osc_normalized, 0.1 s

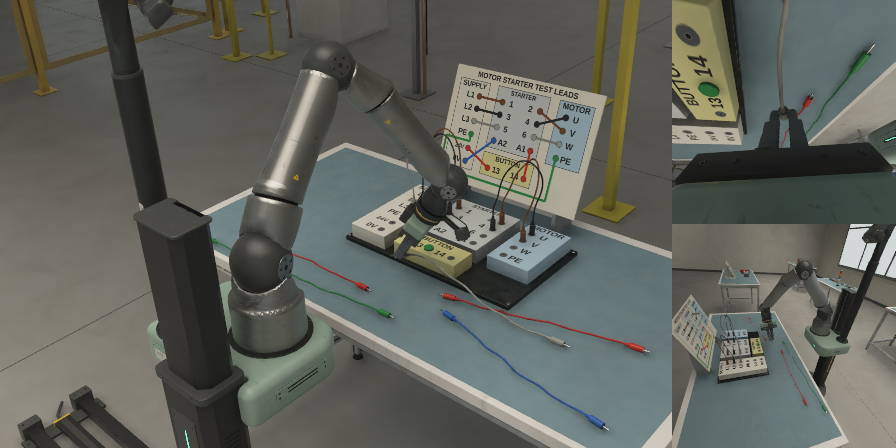R 445 15 933, -14 49 -86, -96 -28 0, 12. Base. Camera -710 -1002 1888, 60 63 -49, 70 -71 -7

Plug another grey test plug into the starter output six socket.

[0.058, -0.007, 0.068, -0.088, -0.043, 0.059, 1.00, 0.000, 0.000, 0.000]
